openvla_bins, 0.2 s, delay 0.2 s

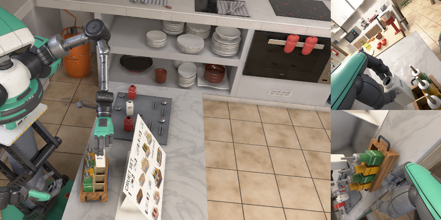R -454 280 1286, 30 -55 78, 56 76 33, 30, tips 15 24 125, 21 70 125, 4 69 125, -12 70 122, -28 72 109. L -268 167 1288, -4 92 38, -10 -38 92, 29, tips 15 -23 124, 24 -66 126, 6 -67 125, -10 -43 56, -22 -42 51. Base. Camera 1232, 9 -75 -66

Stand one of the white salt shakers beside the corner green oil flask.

128 128 128 128 128 128 80 128 128 128 128 128 128 128 128 128 128 128 128 128 128 128 127 140 133 129 127 127 33 128 128 128 128 128 128 128 128 128 128 128 128 128 128 128 128 128 128
